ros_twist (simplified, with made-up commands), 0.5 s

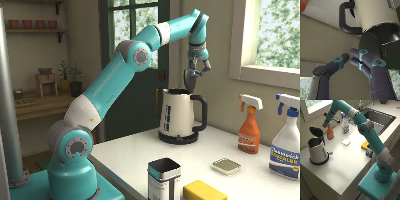R 613 51 306, 46 32 -83, -56 83 0, 0, tips 0 -8 121, 10 6 122, -10 6 122. Camera -188 -685 477, 59 77 -25, 80 -61 0

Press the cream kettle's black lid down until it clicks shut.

twist: {linear: {x: -0.036, y: 0.108, z: -0.013}, angular: {x: -0.02, y: 0.03, z: -0.04}}
gripper: {position: 0.005}
thumb: {thumb_x: 0.000, thumb_y: 0.000, thumb_z: 0.000}
index: {index_x: 0.000, index_y: 0.000, index_z: 0.000}
middle: {middle_x: 0.000, middle_y: 0.000, middle_z: 0.000}
